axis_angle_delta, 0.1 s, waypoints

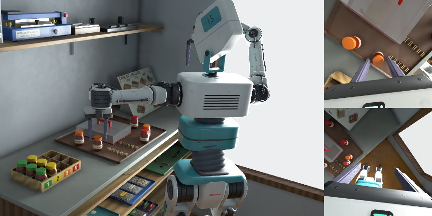R 436 -63 1278, 0 0 -100, 0 -100 0, 128. L 229 521 924, 0 0 -100, 6 -100 0, 62. Base. Camera -1414 636 1679, 91 -25 -33, -23 -97 8

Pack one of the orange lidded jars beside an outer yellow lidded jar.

left position: 0.0 0.0 0.1; rotation: 0.76 -0.46 0.46 0.3; gripper: 0.0
base: 0.0 0.0 0.0
